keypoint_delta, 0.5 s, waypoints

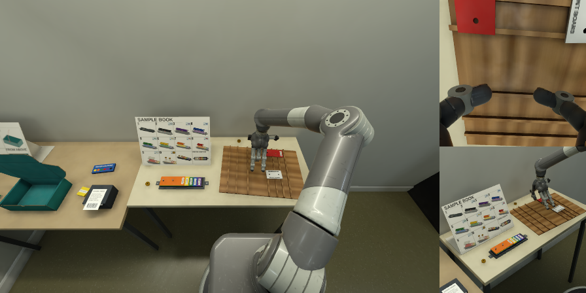R 219 829 649, 0 100 -1, -8 -1 -100, 53, tips 0 -39 163, 30 123 158, 0 37 164, -30 124 157. Base. Camera 901, 0 76 65, 100 0 0

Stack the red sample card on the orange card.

R637514544502500508499502499t500500500i500502498m500500500r500500500 B500500500
